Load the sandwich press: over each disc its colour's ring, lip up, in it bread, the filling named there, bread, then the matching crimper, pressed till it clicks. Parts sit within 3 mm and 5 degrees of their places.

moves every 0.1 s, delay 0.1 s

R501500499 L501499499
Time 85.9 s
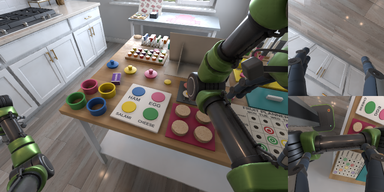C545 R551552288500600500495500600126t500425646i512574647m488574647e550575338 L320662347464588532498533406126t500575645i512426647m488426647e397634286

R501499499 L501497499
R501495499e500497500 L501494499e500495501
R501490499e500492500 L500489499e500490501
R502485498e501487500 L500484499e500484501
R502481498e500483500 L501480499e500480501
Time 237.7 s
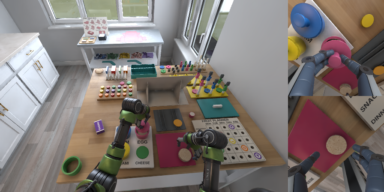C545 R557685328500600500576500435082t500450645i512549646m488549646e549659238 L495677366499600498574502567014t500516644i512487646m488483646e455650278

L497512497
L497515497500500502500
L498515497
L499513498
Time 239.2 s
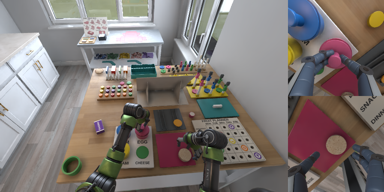C545 R557685329500600500576500435082t500450645i512549646m488549646e549659238 L494686365496600498574505567013t500515644i512487646m488483646e454651276

L499517499t500484494i500512496m500519493
L499521498t500483492i500514494m500516494
L499523498m500517495
hold
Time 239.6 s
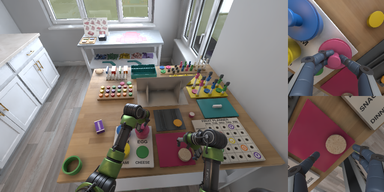C545 R557685329500600500576500435082t500450645i512549646m488549646e549659240 L494687367496600499574503567013t500514643i512487645m488482645e454651278

L498523498
hold
hold
L498516498
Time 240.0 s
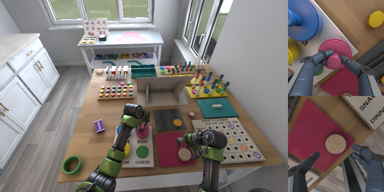C545 R557685330500600501576500435082t500450645i512549646m488549646e549659240 L494687367496600499574504567013t500514642i512487645m488482645e454651278

L498510498
L499504498
L499499498
L499497498
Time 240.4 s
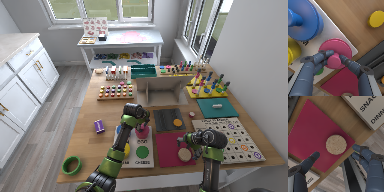C545 R557685329500600500576500435082t500450645i512549646m488549646e549659239 L494687366496600498574505567013t500514642i512487645m488482645e454651277

L499495498
hold
Lt500488496i500509497m500512496
Li500508497
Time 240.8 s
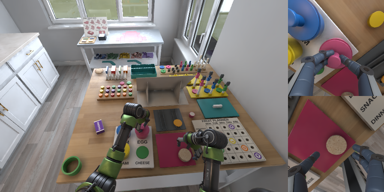C545 R557685328500600500576500435082t500450645i512549646m488549646e549659238 L494686365496600497574505567013t500515643i512487645m488482646e454651276

hold
hold
L500501500
L500503500
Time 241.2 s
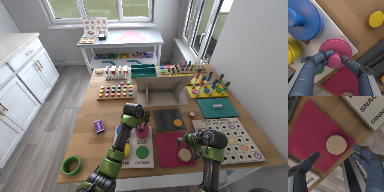C545 R557685328500600500576500435082t500450645i512549646m488549646e549659238 L494686365496600498574505567013t500515644i512487646m488482646e454651276

hold
L499501499t500491497i500506498m500509497
Lt500497499i500502499m500503499
L499500499t500501500i500499500m500499500
L499499499t500502500i500498500m500498500
L499498499t500503500i500497500m500497500
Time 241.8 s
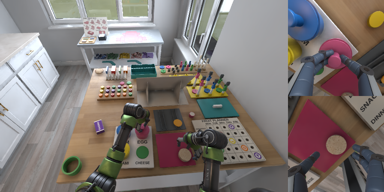C545 R557685328500600500576500435082t500450645i512549646m488549646e549659238 L494686365496600498574505567016t500517644i512486646m488481646e454651276

Lt500504500i500496500m500496500
Lt500511501i500486500m500491500
L500499499i500488501
hold
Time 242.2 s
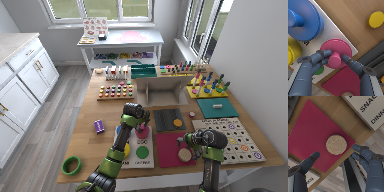C545 R557685328500600500576500435082t500450645i512549646m488549646e549659238 L494686365496600498574505567026t500522644i512481646m488476647e454651276

Lt500504501
L500498499t500500501i500499500m500501500
L499493499
L498486498t500499500
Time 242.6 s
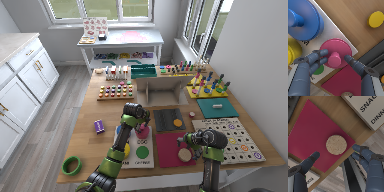C545 R557685328500600500576500435082t500450645i512549646m488549646e549659238 L494686365496600498574505567040t500529646i512472647m488472647e454651276

L490476494501499500500
L480471488500498500500t500504500i500496500m500496500
L465475481500496500500t500513500i500488500m500488500
L453484474500494500500t500520500i500480500m500480500
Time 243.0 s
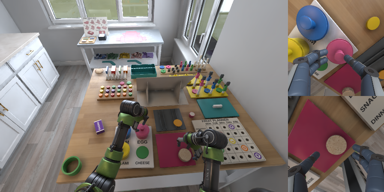C545 R557685328500600500576500435082t500450645i512549646m488549646e549659238 L489677363496600498573504569043t500530646i512470647m488471647e453651276

L445492470500493499500t500525500i500475500m500475500
L442497468501493499500t500524500i500476500m500476500
L441499468501493500500
L442500468500493500500t500508499
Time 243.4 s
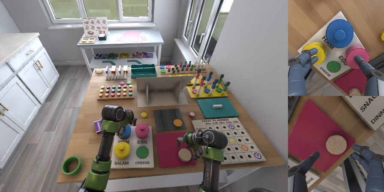C545 R557685328500600500576500435082t500450645i512549646m488549646e549659238 L470675353497600499567502575099t500559646i512443647m488443647e446655266

L442500468500493500500
L442500468500493500500
L441500468500493500500
L441500468500493500500
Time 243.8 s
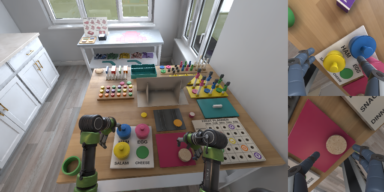C545 R557685329500600500576500435082t500450645i512549646m488549646e549659238 L449674341498600500560501580108t500563645i512438647m488439647e441658253

L441500468500493500500
L442500468500493500500
L442499468500493500500
L442500468500493500500
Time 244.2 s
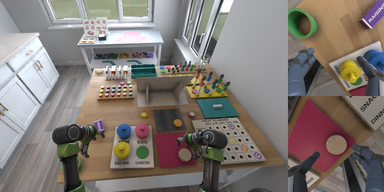C545 R557685329500600500576500435082t500450645i512549646m488549646e549659239 L427675330499600500552500585108t500563645i512438647m488438647e440659243

L442501469500493500500
L444504470500493500500
L449508472500494501500
L455513475500495501500
